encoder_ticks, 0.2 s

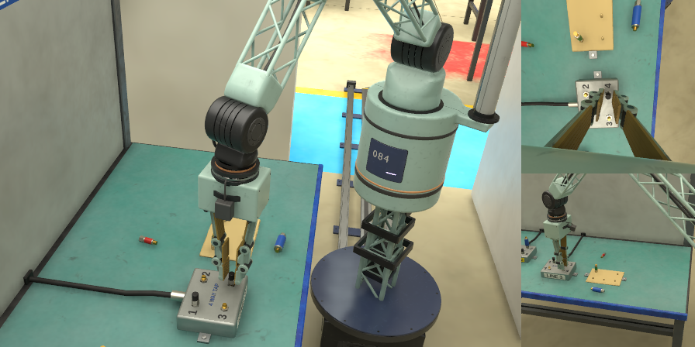R joints -1 49 88 0 43 163, 904 15 963, 0 0 -100, -31 95 0, 22. Torso joints 197. Base. Camera 1625 582 1771, -69 -49 -53, -60 80 5
2036,2609,3047,2045,2537,3903,22,197,0,0,2048

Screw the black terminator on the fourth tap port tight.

2036,2609,3048,2045,2536,3693,27,197,0,0,2048
